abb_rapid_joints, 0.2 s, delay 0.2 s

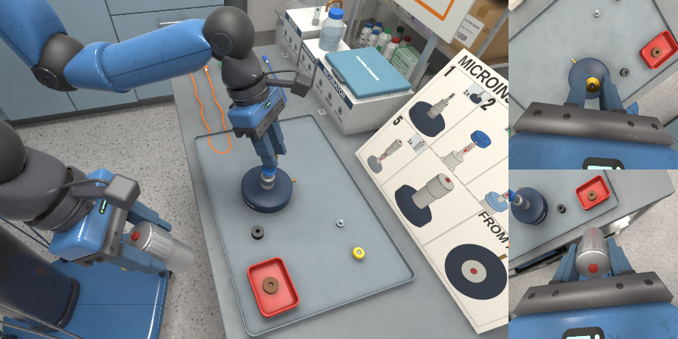R joints -25 -16 136 -12 -92 -160, 402 -116 168, 51 1 -86, 2 -100 0, 46. L joints -11 13 100 8 -90 163, 577 83 135, 36 -21 -91, -51 -86 0, 25. Torso joints 785. Camera 521 -291 564, 4 62 -79, 100 -1 4
T_ROB_R: MoveAbsJ [-25.0,-15.9,136.4,-11.8,-91.6,-159.8], vmax, fine, tool0;
T_ROB_R: g_MoveTo 46.2;
T_ROB_L: MoveAbsJ [-11.5,13.2,100.4,8.0,-90.1,162.6], vmax, fine, tool0;
T_ROB_L: g_MoveTo 25.3;
Set_torso [785.2];

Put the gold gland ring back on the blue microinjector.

T_ROB_R: MoveAbsJ [-25.1,-15.9,136.5,-11.8,-91.6,-159.8], vmax, fine, tool0;
T_ROB_R: g_MoveTo 36.2;
T_ROB_L: MoveAbsJ [-11.4,12.8,99.7,8.0,-88.9,162.4], vmax, fine, tool0;
T_ROB_L: g_MoveTo 0.0;
